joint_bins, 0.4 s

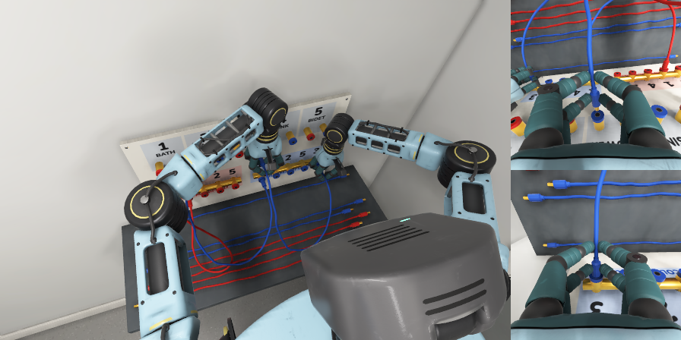R joints 88 47 -102 87 88 -75 -50, 533 -252 148, 3 0 -100, 0 100 0, 3, tips 19 -9 132, 19 10 132, -19 12 129, -19 -12 129. L joints 93 7 -80 73 88 -100 -30, 503 -22 312, 3 0 -100, 11 99 1, 3, tips 19 4 131, 19 -15 130, -19 -13 130, -19 11 130. Torso joints 830. Base. Camera 53 144 970, 55 -18 -82, -29 -96 1

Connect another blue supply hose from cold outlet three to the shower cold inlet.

128 129 128 130 128 127 129 66 128 107 132 128 153 134 128 145 133 128 111 133 128 127 128 126 128 128 127 0 128 128 128 128 128 128 128 128 128 128 128 128 128 128 128 128
